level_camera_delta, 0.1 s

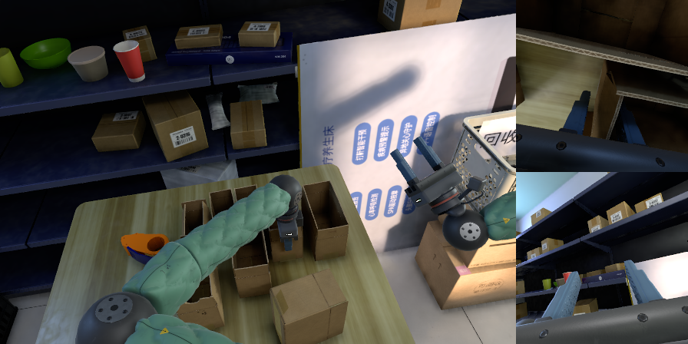R 290 559 629, -45 -50 74, 85 -1 52, 62. L 7 883 627, 0 100 0, -11 0 99, 33. Camera 979, -6 69 72, 100 9 0

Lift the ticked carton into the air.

R500500500 L500503499500500500500
